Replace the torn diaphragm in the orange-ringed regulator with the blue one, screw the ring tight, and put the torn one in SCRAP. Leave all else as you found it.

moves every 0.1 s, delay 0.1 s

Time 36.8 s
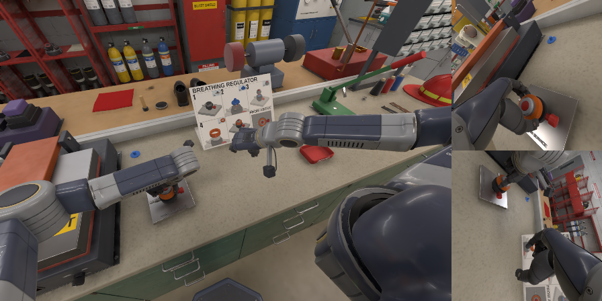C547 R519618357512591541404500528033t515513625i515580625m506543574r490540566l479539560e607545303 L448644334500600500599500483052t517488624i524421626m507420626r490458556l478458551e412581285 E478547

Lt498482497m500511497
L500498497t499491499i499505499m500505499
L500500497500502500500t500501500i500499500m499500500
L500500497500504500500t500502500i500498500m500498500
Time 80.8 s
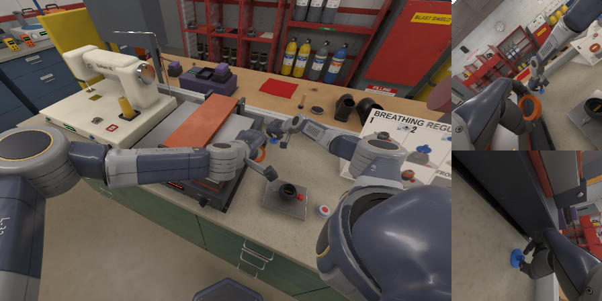C547 R566658420525590535419500559008t515530624i516563625m506543574r490541565l479539559e592583318 L528609350523591534453541422052t514488624i524421625m506420626r490457556l478458551e429556295 E478547

R499502498
hold
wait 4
R500498499
hold
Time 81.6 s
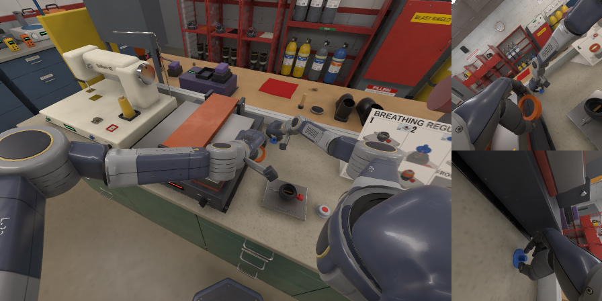C547 R566659420525590535419500559012t515528624i515565625m506543574r490540566l479539560e592584318 L528609350523591534453541422052t514488624i524421625m506420626r490457556l478458551e429556295 E478547

R499498498
R499498498
hold
Rt500504500i500497500
Rt500505500
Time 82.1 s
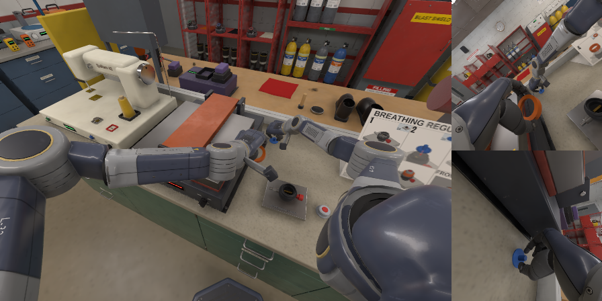C547 R566659420525590535419500559012t515528624i515565625m506543574r490540566l479539560e592584318 L528609350523591534453541422052t514488624i524421625m506420626r490457556l478458551e429556295 E478547

Ri500496500
Rt500504500i500496500
Rt500504500i500496500
Ri501496500
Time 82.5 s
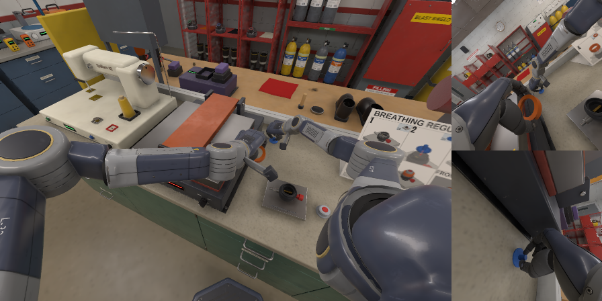C547 R566659420525590535419500559004t515533624i516560625m506543574r490540566l479539560e592584318 L528609350523591534453541422052t514488624i524421625m506420626r490457556l478458551e429556295 E478547

Rt499500500i500499500
Rt500505498i500495498m500500499r500500499l500500499
Rt501511496i501490496m500500497r500500497l500500497
Rt502514495i502487495l501500497
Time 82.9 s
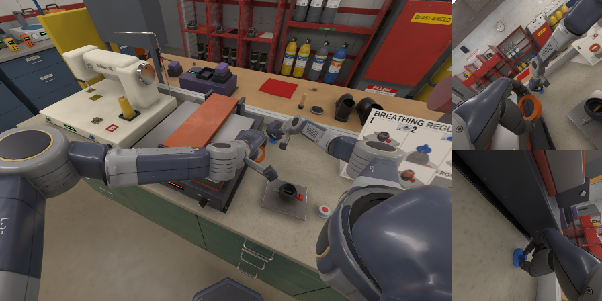C547 R566659420525590535419500559002t515535624i516559625m506543574r490540566l479539559e592584318 L528609350523591534453541422052t514488624i524421625m506420626r490457556l478458551e429556295 E478547

R499497498i502488496m500500497r500500497
R499489498m500500497r500500497l501501497
R500478497m500500497
R500467490m500500497r500500497l500500498e515473496
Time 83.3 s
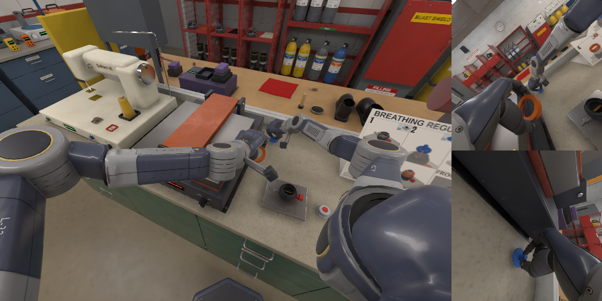C547 R566656420525590535419500559000t515536623i516559625m507544570r491540561l479540555e592583318 L528609350523591534453541422052t514488624i524421625m506420626r490457556l478458551e429556295 E478547

R500460480500499500500m500500497r500500497l500500498
R501466466
R502477455500498500500m500500497r499501498l500501498e528469472
R502485450500498500500e525471471
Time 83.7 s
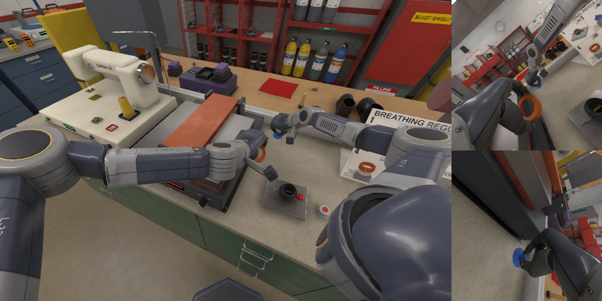C547 R567642409525590536419500558000t515536623i516559625m507544567r491540558l479540553e602569312 L528609349523591534453541422052t514488624i524421625m506420626r490457556l478458551e429556295 E478547

R501488448500498500500m500500497r500501499e521473470
R501489449500498500500e517474470
R501488452500498500500m500501498r500501499l500501499e513475471
R501490457499498500500e510479473
